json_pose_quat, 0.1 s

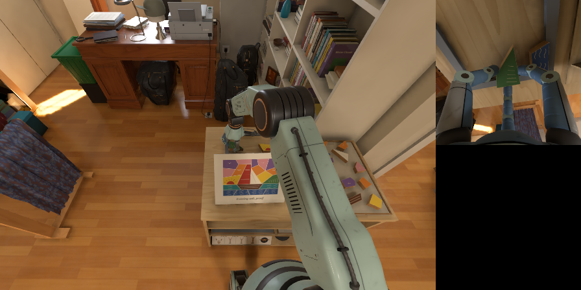R 605 125 54, 1 -1 -100, -71 71 -1, 37, tips 0 -27 147, 23 13 146, -23 12 147. Base. Camera 43 209 798, 60 -1 -80, -1 -100 0
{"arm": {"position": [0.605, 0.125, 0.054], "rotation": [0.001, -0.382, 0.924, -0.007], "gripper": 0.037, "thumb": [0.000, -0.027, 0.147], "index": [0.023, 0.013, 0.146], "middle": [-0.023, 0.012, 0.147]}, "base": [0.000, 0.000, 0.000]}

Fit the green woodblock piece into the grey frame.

{"arm": {"position": [0.605, 0.125, 0.049], "gripper": 0.022, "thumb": [0.000, -0.020, 0.144], "index": [0.016, 0.008, 0.144], "middle": [-0.016, 0.006, 0.144]}}
